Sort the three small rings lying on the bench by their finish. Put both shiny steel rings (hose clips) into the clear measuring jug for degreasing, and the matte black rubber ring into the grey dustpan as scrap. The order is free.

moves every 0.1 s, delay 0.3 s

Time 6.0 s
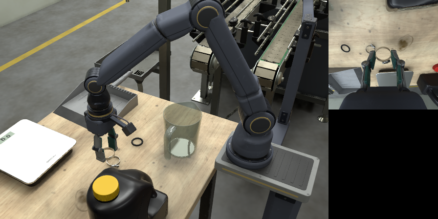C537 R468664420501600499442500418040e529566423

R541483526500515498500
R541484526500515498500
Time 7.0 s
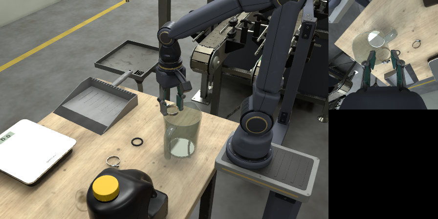C537 R512650448504600497409502459040e571559422

hold
hold
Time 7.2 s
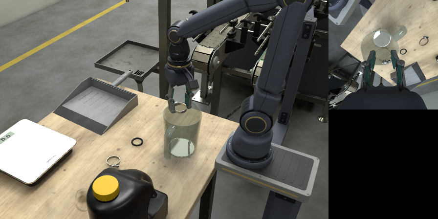C537 R516652450504600497407503463040e572559422

hold
hold
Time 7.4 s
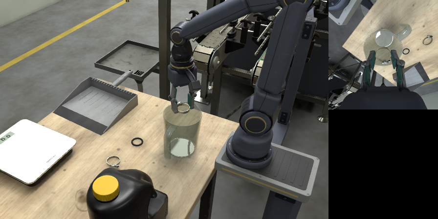C537 R517652451505600497407503464040e572559422

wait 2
R501511500
R502524500499501499500
R503534500
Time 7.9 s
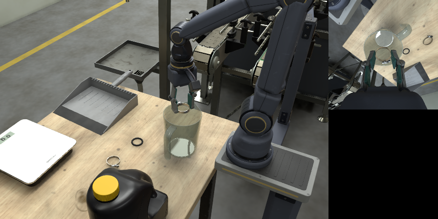C537 R517652451505600498407503463040e572559422

R502540500
R501542500500500500500
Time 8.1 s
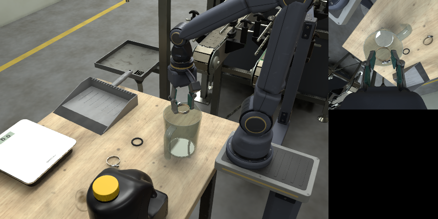C537 R517656451505600497407504464040e569559423

R501541500
R500538500
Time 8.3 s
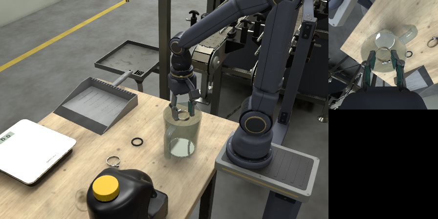C537 R518664451506600496407504464040e562559425

R500534500
R500526500
